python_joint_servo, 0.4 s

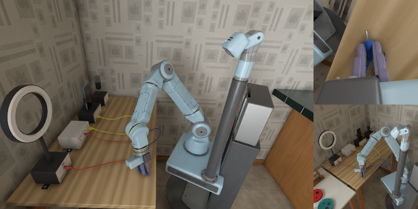R joints -17 35 58 118 -23 47 -91, 208 400 15, -35 16 -92, 41 91 1, 10. Torso joints 350. Base. Camera -25 825 631, 37 -79 -49, -89 -45 5
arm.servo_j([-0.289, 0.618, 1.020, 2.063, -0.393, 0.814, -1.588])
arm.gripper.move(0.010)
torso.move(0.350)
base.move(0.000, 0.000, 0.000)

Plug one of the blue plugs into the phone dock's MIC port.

arm.servo_j([-0.191, 0.546, 1.065, 2.048, -0.352, 0.882, -1.602])
arm.gripper.move(0.000)
